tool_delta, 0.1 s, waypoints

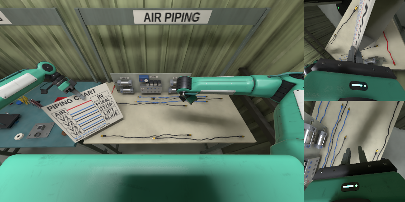R 244 524 399, 43 87 24, 49 -1 -87, 24. L -433 495 399, 53 83 -18, -49 47 74, 3. Base. Head 0 53. Camera 778, 0 80 60, 100 0 0

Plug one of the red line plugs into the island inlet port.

R500500501501500499500 L515514488496495491498 B500501500 E504501
